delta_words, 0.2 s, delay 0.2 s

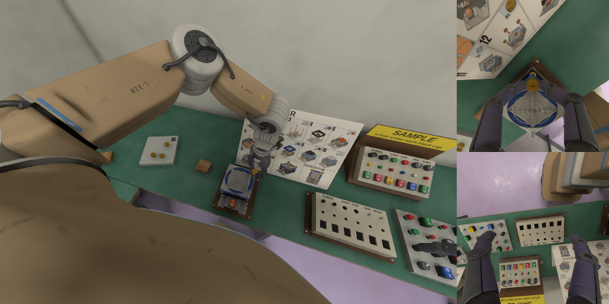R 439 338 -19, 0 100 0, -88 0 47, 126, tips 0 -74 146, 0 74 147. L 108 551 291, 0 100 0, 49 0 -87, 19, tips 0 17 146, 0 -18 146. Base. Head 28 55. Camera 650, 0 82 57, 100 0 0

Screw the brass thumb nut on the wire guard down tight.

R right 0 tipaway 0i500500500 L right 0 cw 32 open 9t500506500i500495500 B500500500
